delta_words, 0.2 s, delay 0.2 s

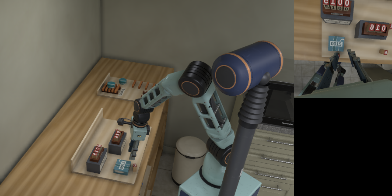R 0 990 1096, -13 99 7, -14 -9 99, 38. Camera 1091, 4 53 85, 100 -7 0

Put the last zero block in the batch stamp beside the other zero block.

R right 21 down 22 near 25 tipnear 5 cw 13 tipright 1
